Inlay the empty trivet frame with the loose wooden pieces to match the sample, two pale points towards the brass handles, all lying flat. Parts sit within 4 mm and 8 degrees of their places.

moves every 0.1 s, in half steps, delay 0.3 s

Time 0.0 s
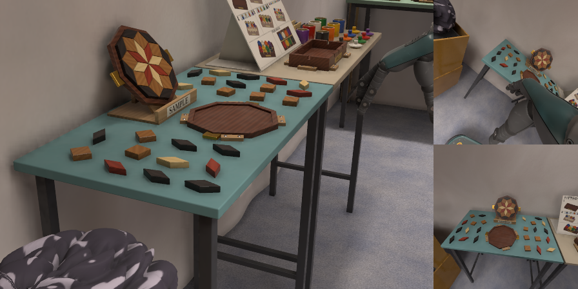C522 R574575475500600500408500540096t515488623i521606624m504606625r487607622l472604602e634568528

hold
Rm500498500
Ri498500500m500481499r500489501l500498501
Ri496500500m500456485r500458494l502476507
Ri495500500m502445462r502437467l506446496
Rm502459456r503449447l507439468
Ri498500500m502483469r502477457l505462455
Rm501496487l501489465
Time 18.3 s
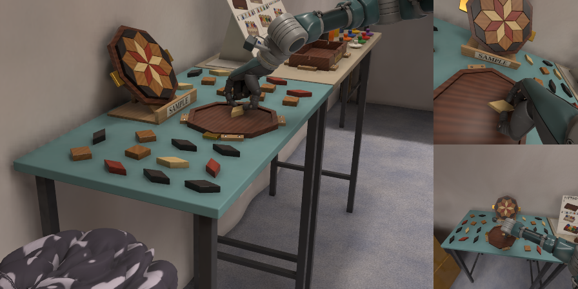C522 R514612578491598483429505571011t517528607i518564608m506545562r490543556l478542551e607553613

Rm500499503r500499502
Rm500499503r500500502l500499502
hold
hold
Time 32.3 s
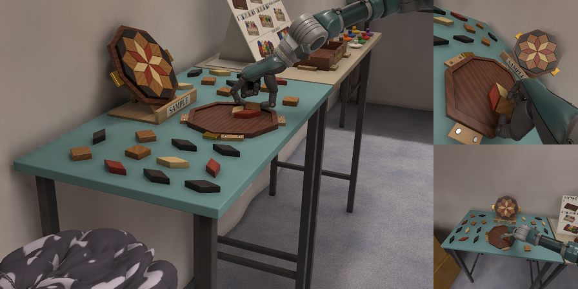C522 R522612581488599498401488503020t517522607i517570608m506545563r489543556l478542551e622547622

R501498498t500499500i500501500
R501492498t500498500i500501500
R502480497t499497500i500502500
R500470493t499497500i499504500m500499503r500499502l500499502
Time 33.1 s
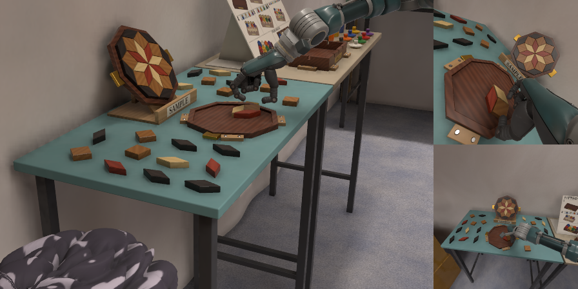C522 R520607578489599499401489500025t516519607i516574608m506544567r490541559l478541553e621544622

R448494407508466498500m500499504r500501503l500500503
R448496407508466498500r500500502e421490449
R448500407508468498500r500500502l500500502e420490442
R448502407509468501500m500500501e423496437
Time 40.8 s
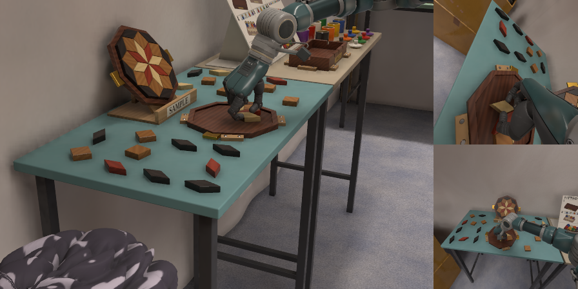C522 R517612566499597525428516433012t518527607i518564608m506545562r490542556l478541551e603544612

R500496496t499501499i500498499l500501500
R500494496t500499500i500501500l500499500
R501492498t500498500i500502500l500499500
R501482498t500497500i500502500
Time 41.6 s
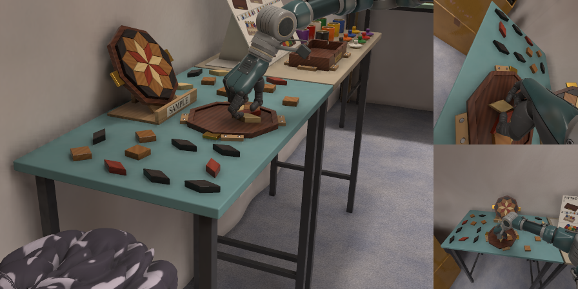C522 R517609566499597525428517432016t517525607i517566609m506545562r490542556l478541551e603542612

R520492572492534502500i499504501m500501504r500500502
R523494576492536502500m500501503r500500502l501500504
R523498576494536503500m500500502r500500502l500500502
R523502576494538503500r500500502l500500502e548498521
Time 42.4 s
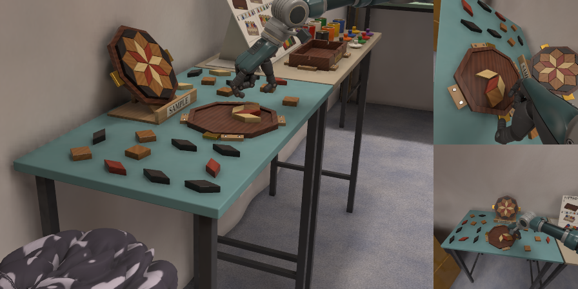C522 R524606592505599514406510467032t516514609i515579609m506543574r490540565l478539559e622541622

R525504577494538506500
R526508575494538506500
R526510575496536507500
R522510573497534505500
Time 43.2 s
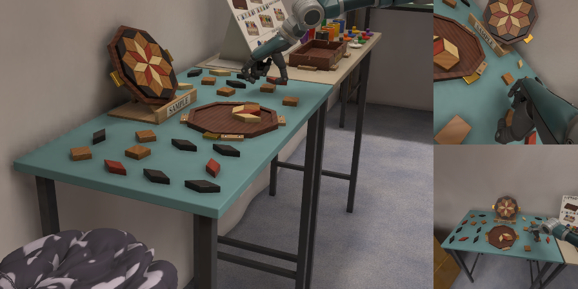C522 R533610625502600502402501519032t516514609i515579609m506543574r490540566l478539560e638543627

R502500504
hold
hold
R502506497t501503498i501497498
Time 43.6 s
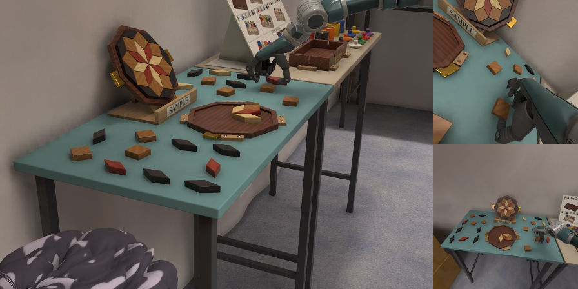C522 R535612631499600500405499530032t516514609i515579609m506543574r490540566l478539560e640544627

R502514497t501505498i501495498
R502516497
R501510498t500505499i500495500
R501504498t500504500i500495500
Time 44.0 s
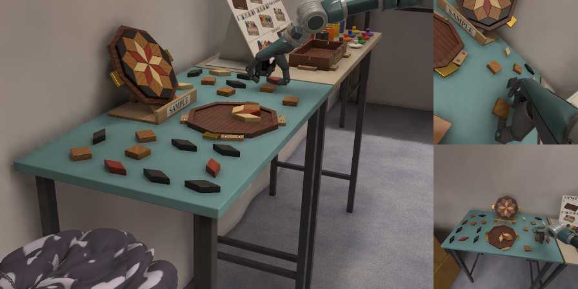C522 R535614631499600501405499530027t516518607i516576608m506543574r490540566l478539560e640544627

Ri500495500
Rt501502500i501495500
Ri501495500
Rt500499499i500499499
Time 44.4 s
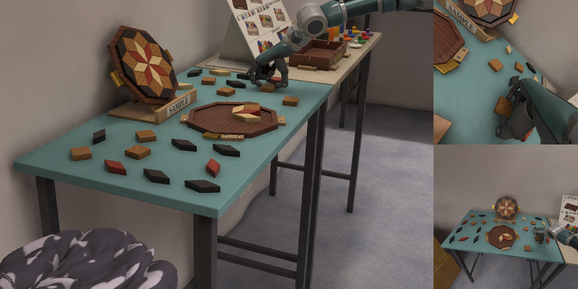C522 R535615632499600501405499530021t516522607i517571608m506543574r490540566l478539560e640545627

Rt499502499i500497498m500500498r500500499l501500498
Rt499504499i500496498m500500497r500500497
R500494496t500506499i501494499m500500497l501500497
R500476496t500506498i501493498m500500497r500500497e502486501
R500456493t500506498i501492498m500500497r500500497l501501497
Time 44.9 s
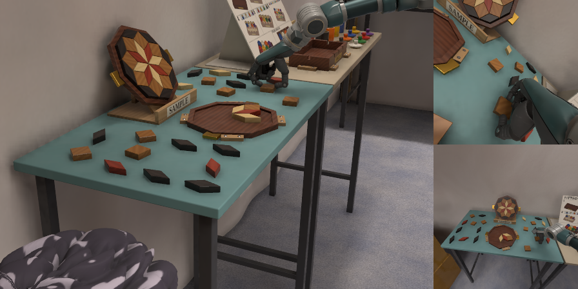C522 R535615632499600501405499530020t517521607i517569607m507543572r490540564l479539558e640545627

R499458474498504499500i501492497m500500497
R495472449498510499500m500500497r500500497l500500498
R490482422500518500500m500500497r500501497l500500498
R487482404500522500500
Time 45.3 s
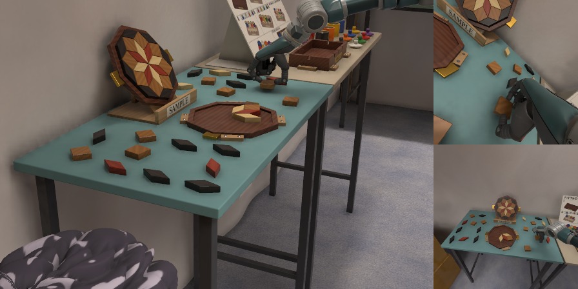C522 R535609630499600500405499531020t517522607i517569608m507543569r490540561l479540555e640542627

R486486397498524499500m500500497r500501498l500501498e454498492
R487490395498524499500
R486494397500524500500
R487496395500524500500m500501499r500501499l500501499
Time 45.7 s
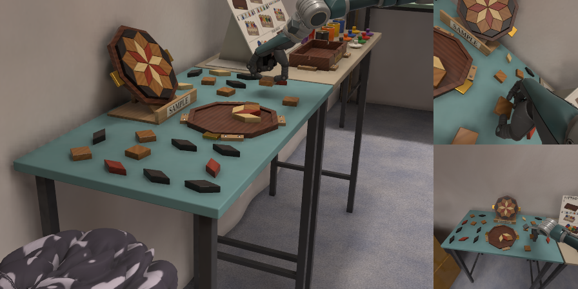C522 R533605614499600500410499543020t517522607i517569608m507544566r490541558l479540553e634542626

R487498395498524499500
R486500397498522499500e424512467
R488504402500522500500m500501499r499501499e424510463
R490508411500520500500e432512462
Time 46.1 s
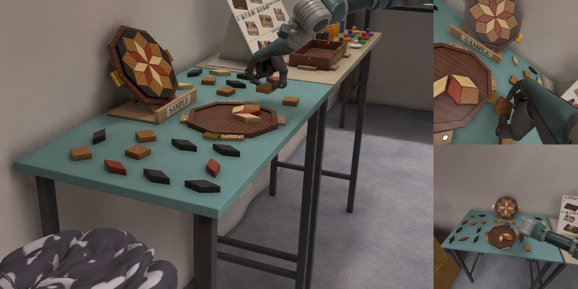C522 R530605593499600499418500558020t517522607i517569608m507544563r490542557l478541552e620544621

R493510429500516500500
R495510449500512500500
R497506473
hold
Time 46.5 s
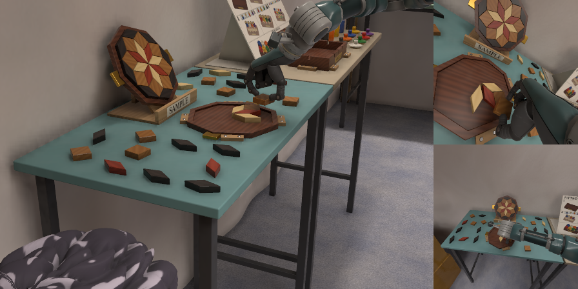C522 R528606573498600498428500569020t517522607i517569608m507545562r489542556l478541551e606547614

R501498498
hold
R502500497
R501512498
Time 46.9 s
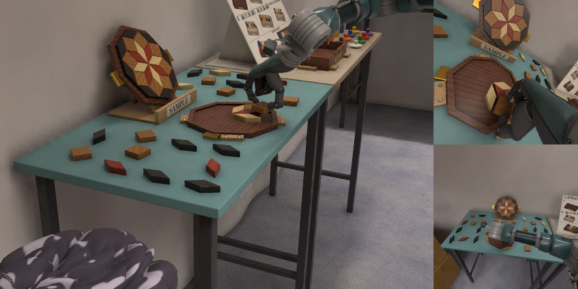C522 R527607569498600498431500572020t517522607i517569608m507545562r489543556l478541551e603548612

R501524498500502500500
R496520500
R493510500
R496504500504500505500
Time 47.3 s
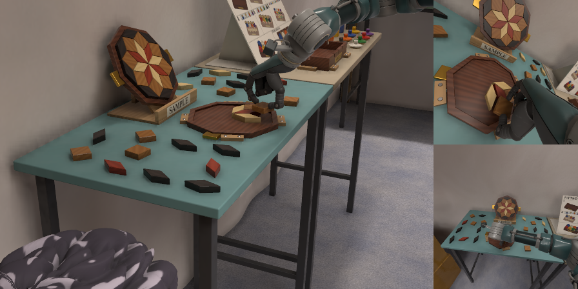C522 R527609569498600498431500572020t517522607i517569608m507545562r489543556l478541551e603549611

R499506497508500510500
R503506495512500512500
R503506495511500509500
R502502497506500506500
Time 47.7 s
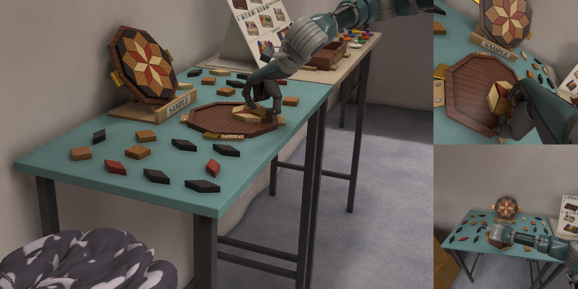C522 R526611569496600500432498573020t517522607i517569608m507545562r489543556l478541551e603551611

R501500498503500502500
hold
hold
Rt500505498i501494497
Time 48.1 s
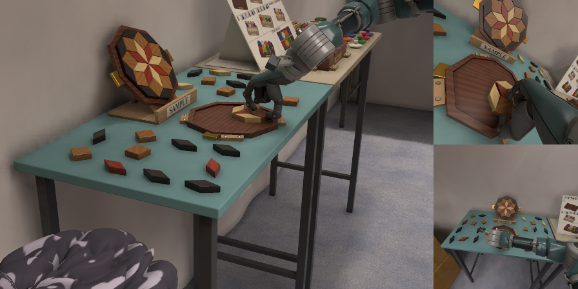C522 R526612569491599506432489573020t517522607i517569608m507545562r489543556l478541551e602552610

R501496498t500502499i500498499
R502494497t500499500i500501500
R502490497t500498500i500501500e499490502
R501482498t500497500i500502500e497486501
R499472495t499497500i499505500m500499504r500498502l500499502e497486501
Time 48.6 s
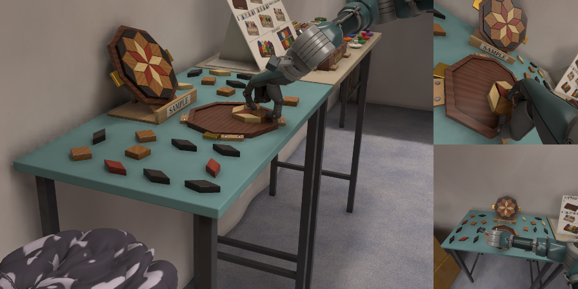C522 R526612569491599506432489572021t517522607i517570608m507545562r489543556l478541551e602552610

R492476474498494499500t500499500m500499506r500498506l500499503e488490493
R481484449498488499500i500502499m500500506r500500505e471494478
R469490426499484497500t500501499m500500506r500500503l501499505e456496465
R464492412499480497500m500500505r500500502e448500454
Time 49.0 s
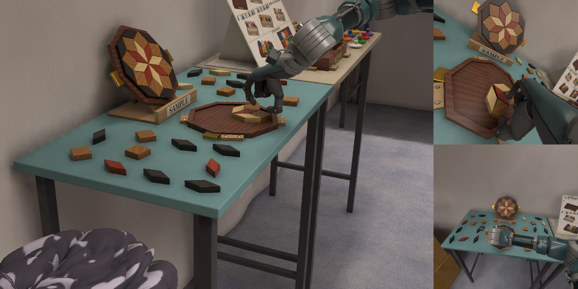C522 R526607567491599506431490572025t516519607i516574608m507544566r490541558l478541553e601549610

R461496403498478496500m500499504r500500502l501499504e449504449
R463500404498478496500m500499503r500500502e449502445
R463502404498478496500r500500502
R460502405499478497500r500500502
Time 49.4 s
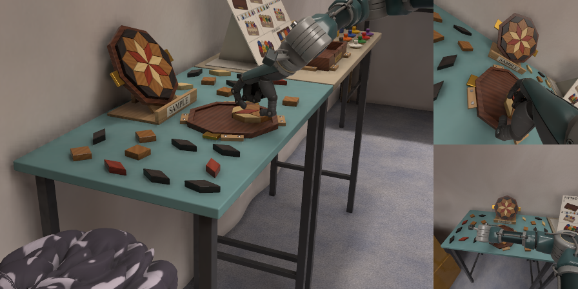C522 R518606548493600503420493560024t516520606i517574607m507544573r490541563l478539558e591549601

R461504403499478497500l500500501
R461506403499478497500r500500501e461504436
R463508404498478496500r500499501e463502432
R462508406499478497500e467502430
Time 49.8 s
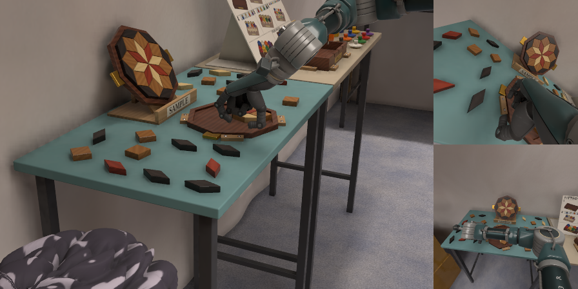C522 R510607528496600502412495547024t516520606i517574607m507543574r490541565l478539560e581550587

R465512413499478497500e471508430
R469514419499480497500e479522432
R475514436498486499500e488532445
R483512453498490499500e493526457
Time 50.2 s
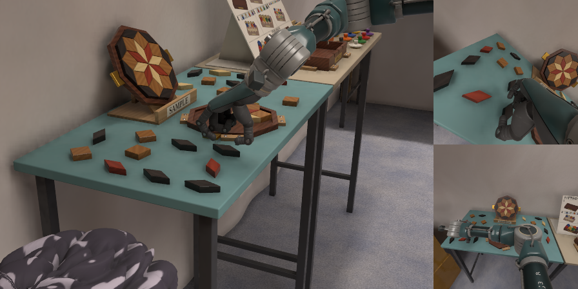C522 R502609509499600501405498532024t516520606i517574607m507543574r490540566l478539560e573551572

R492506474500494500500
hold
hold
hold
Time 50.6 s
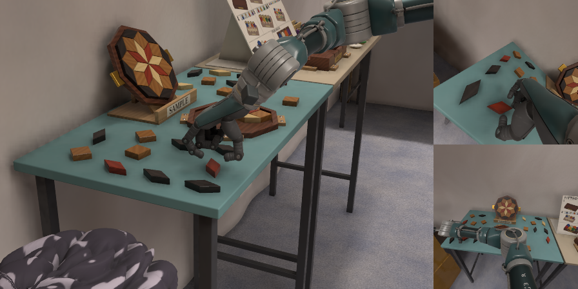C522 R499611500500600500403500526024t516520606i517574607m507543574r490540566l478539560e572555563

R502500501
hold
R502500501
R502500501
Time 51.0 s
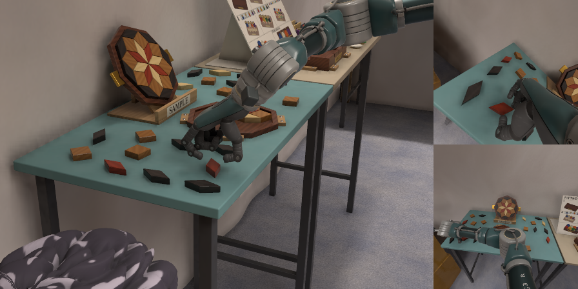C522 R499612500500600500403499525024t516520606i517574607m507543574r490540566l478539560e572555563

R502500501
hold
hold
R502508501t500502500i500498500
R502516501t501504500i501495500
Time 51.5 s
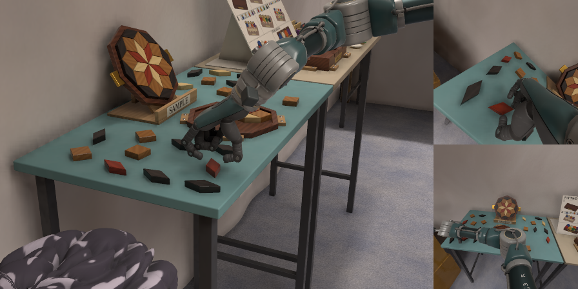C522 R499612501499600500403499526024t516520606i517574607m507543574r490540566l478539560e572555563

R502516501
R503510499t501503500i501495500
R503506499t500503500i500496500
Ri500496500
Rt500502500i500496500
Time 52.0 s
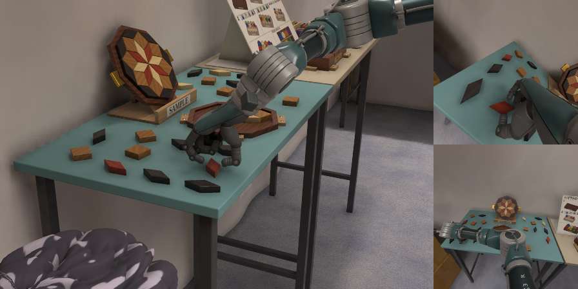C522 R498614501499600500403499526018t517523606i517570607m507543574r490540566l478539560e572557563

Rt500503500i500496500
Rt501503500i501496500
Rt500499500i500499500
Rt500502499i500498499m500500499r500500499l501500499
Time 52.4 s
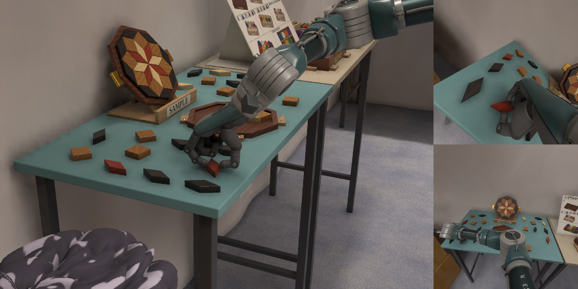C522 R499615501499600500403499525013t517526606i518565607m507543574r490540566l478539560e572557563

R501496498t500505498i500496498m500500497r500500497l501500497
R501476498t501506498i501495498
R503456502500498500500i501494497m500500497r500500497l501500497
R507458523500496500500t500506498i501492497m500500497r500500497l501501497
R512472547500494500500m500500497
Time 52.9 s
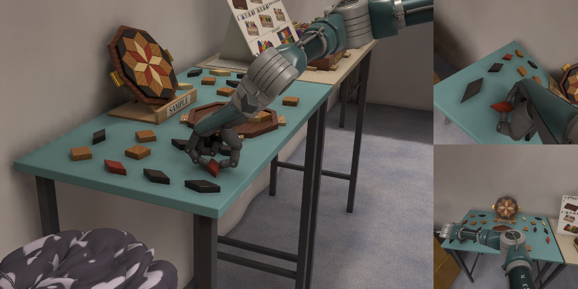C522 R499613501500600500403499526011t517528607i518564608m507543572r490540564l479539557e572556563

R516482572498494499500m500500497r500500497l500500498e524486574
R521484587498492499500t500506497m500500497r500501497l500500498e533486586
R523488595497490501500e542490591
R525490596500488500500m500500497r500501498l500501498e548492588
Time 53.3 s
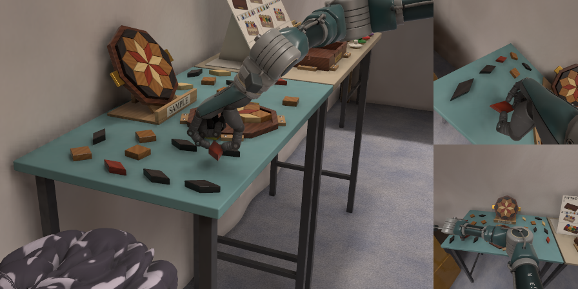C522 R500607510500600500402500522011t518527607i518564608m507543568r490540560l479540555e574553573

R524494597500488500500e550494580
R523496595498490499500e555494576
R523500595498490499500m500501498r500501499l500501499e558494571
R523500592498488499500e559492565
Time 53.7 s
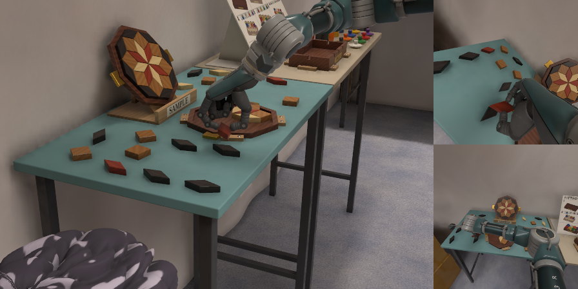C522 R505605531499600499401499514011t518527607i518564608m507543565r490541558l478541552e584551592

R521506587500490500500
R521510579500492500500m500501499r500501499
R517510563500492500500
R510508545
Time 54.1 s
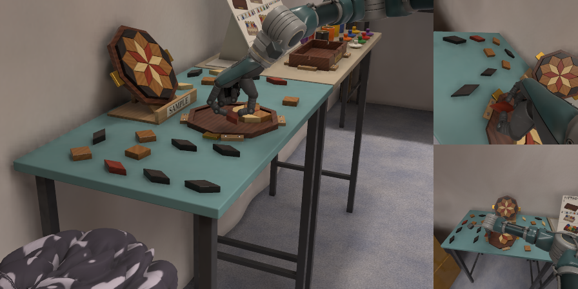C522 R509605551500600498400500507012t518527607i518564608m507544563r490542557l478541551e596549606

R506506522501498498500
hold
hold
hold
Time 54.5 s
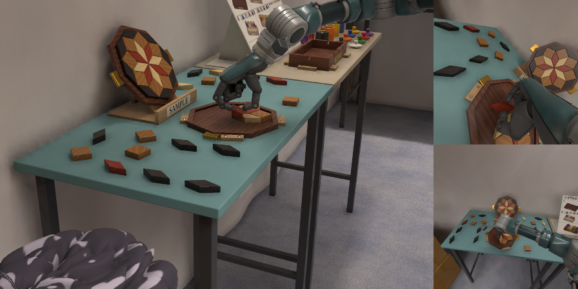C522 R512607561500600498400500503012t518527607i518564608m507545562r490542556l478541551e603550611

R501498498
hold
hold
R500496496
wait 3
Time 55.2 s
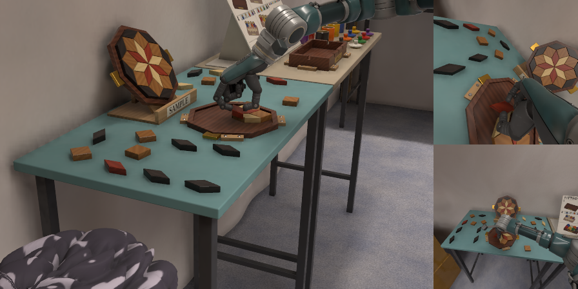C522 R512607561501600498400501503012t518527607i518564608m507545562r490542556l478541551e603550611

R504506498
R505514499500498500500
R504518500
R503516499
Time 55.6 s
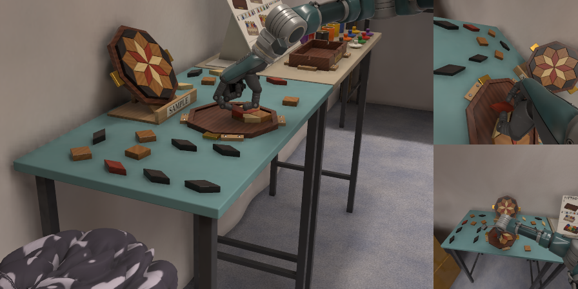C522 R512607561500600498400500503012t518527607i518564608m507545562r490542556l478541551e603550611

R503512499
R502506501
R502504501500500493500
R500504500498500483500t499506497r499501500
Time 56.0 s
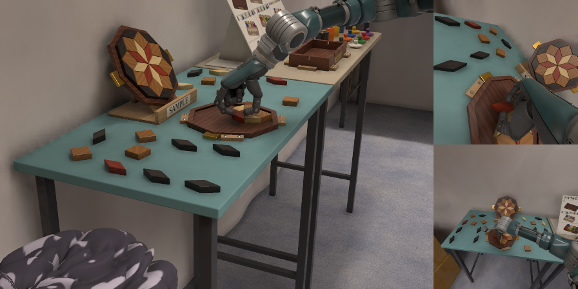C522 R512611561501600498400501502012t518527607i518564608m507545562r490542556l478541551e604552611

R497504498499500478500
R498504496500500479500e473488482
R499502497501500487500
hold
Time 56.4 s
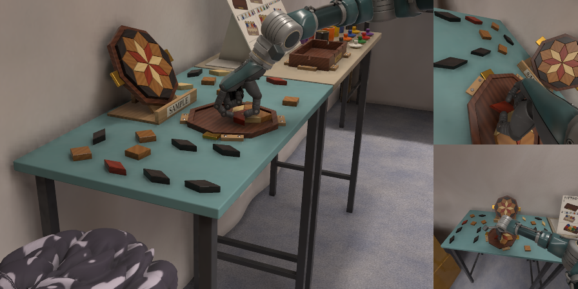C522 R512612562512599497401512502012t517528607i517564608m507545562r490543556l478541551e601551609

hold
hold
Rt500503498i501496498
Rt499500500i500499500
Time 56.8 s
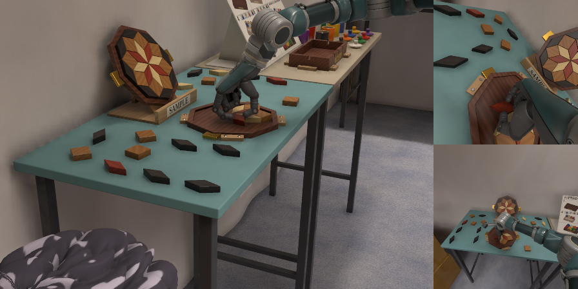C522 R512612562516599498401516502012t517528607i517564608m507545562r489543556l478541551e599549608

R501496498t500499500i500501500
R501490498t500498500i500502500
R501480498t500497500i500503500
R501472494t500494500i499507500m500499504r500498503l500499501
